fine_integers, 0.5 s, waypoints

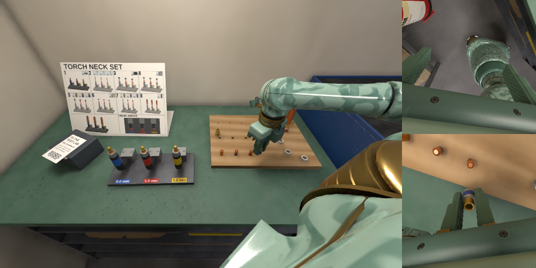R 306 -439 93, 0 -1 -100, -12 -99 1, 19. L 382 290 299, 0 0 -100, 0 -100 0, 110. Base. Head -40 44. Camera 154 -53 514, 55 -46 -69, -64 -77 0
30603,-43862,9254,31293,-1936,-64,1864,38204,28990,29891,31411,23,4,11000,0,0,0,-6979,7662

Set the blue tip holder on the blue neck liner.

39654,-30480,15576,30626,6979,-46,0,38296,29008,29854,31405,23,-4,11000,2,9,-2,-6977,7663
